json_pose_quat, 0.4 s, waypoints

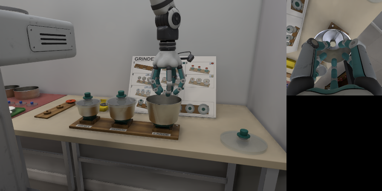R 446 -293 171, 0 -1 -100, -93 37 -1, 48, tips 0 -32 147, 30 -10 147, 19 26 147, -19 26 146, -30 -10 147. Base. Camera -237 -368 346, 93 23 -27, 24 -97 -1
{"arm": {"position": [0.446, -0.293, 0.171], "rotation": [0.000, 0.560, -0.829, 0.004], "gripper": 0.048, "thumb": [0.000, -0.032, 0.147], "index": [0.030, -0.010, 0.147], "middle": [0.019, 0.026, 0.147], "ring": [-0.019, 0.026, 0.146], "little": [-0.030, -0.010, 0.147]}, "base": [0.000, 0.000, 0.000]}

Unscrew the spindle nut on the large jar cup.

{"arm": {"position": [0.446, -0.282, 0.170], "rotation": [-0.002, 0.540, -0.842, 0.002], "gripper": 0.049, "index": [0.030, -0.009, 0.147]}}
